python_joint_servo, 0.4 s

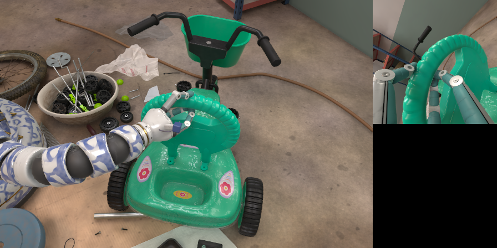R joints 67 4 7 26 87 -24 115, 592 -646 508, 99 5 -14, -13 -12 -98, 20, tips 0 -44 146, 4 2 147, -5 1 147. Torso joints 132. Camera 198 -1094 1136, 42 50 -76, 76 -65 1
arm.servo_j([1.165, 0.076, 0.127, 0.454, 1.521, -0.422, 2.004])
arm.gripper.move(0.020)
arm.move_thumb(0.000, -0.044, 0.146)
arm.move_index(0.004, 0.002, 0.147)
arm.move_middle(-0.005, 0.001, 0.147)
torso.move(0.132)

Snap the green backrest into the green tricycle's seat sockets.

arm.servo_j([1.165, 0.074, 0.123, 0.448, 1.521, -0.422, 1.975])
arm.gripper.move(0.043)
arm.move_thumb(0.000, -0.009, 0.134)
arm.move_index(-0.034, -0.020, 0.106)
arm.move_middle(0.034, -0.020, 0.106)
